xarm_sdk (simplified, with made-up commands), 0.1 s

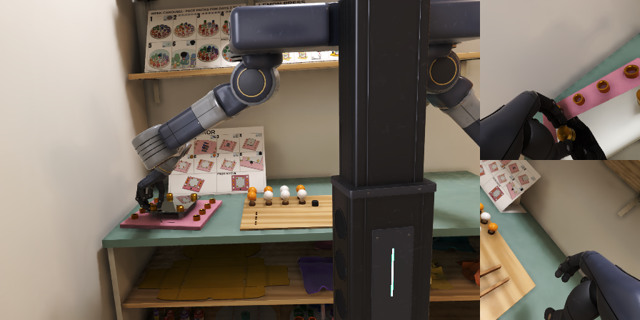R 417 -310 254, 14 3 -99, 96 26 14, 50, tips 15 14 124, 24 79 126, 6 79 125, -10 41 66, -22 39 60. L 472 548 59, 1 -1 -100, -16 -99 1, 25, tips 16 -26 124, 23 -65 125, 7 -67 125, -10 -40 61, -21 -40 55. Base. Camera -800 316 460, 98 -6 -20, -8 -100 -6
right.set_servo_cartesian([417.0, -310.4, 254.1, 171.8, 0.1, 105.0])
right.set_gripper_position(444)
right.move_thumb(15.1, 14.2, 124.3)
right.move_index(23.5, 79.2, 125.6)
right.move_middle(6.3, 79.4, 125.1)
right.move_ring(-9.8, 40.6, 66.2)
right.move_little(-21.6, 39.2, 59.8)
left.set_servo_cartesian([472.1, 548.1, 59.4, 179.7, -0.5, -8.9])
left.set_gripper_position(218)
left.move_thumb(15.6, -26.3, 124.3)
left.move_index(23.1, -65.4, 124.7)
left.move_middle(6.5, -66.6, 125.0)
left.move_ring(-9.7, -39.7, 60.6)
left.move_little(-21.1, -39.8, 55.0)
base.move(0.0, 0.0, 0.0)

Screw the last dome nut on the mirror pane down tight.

right.set_servo_cartesian([417.0, -310.1, 254.1, 171.8, 0.0, 105.0])
right.set_gripper_position(442)
right.move_thumb(15.0, 13.8, 124.3)
right.move_index(24.0, 79.6, 125.6)
right.move_ring(-9.9, 40.9, 66.3)
right.move_little(-21.5, 39.3, 59.8)
left.set_servo_cartesian([472.4, 548.0, 59.1, 179.8, -0.1, 18.8])
left.set_gripper_position(210)
left.move_thumb(15.5, -26.9, 124.2)
left.move_index(23.1, -65.5, 124.8)
left.move_middle(6.3, -66.4, 124.9)
left.move_ring(-9.8, -39.7, 60.8)
left.move_little(-20.6, -39.9, 55.4)
base.move(0.0, -0.1, 0.0)
